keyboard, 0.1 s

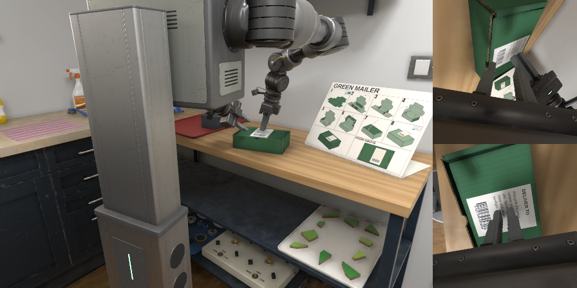R 197 341 1190, -21 96 15, 44 -4 90, 10. L 115 310 1133, 68 61 42, 29 -74 60, 31. Base. Camera 429, -1 33 94, 100 3 0

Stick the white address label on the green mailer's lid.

R> f4 s1 L> a16 w17 k2 j1 z6
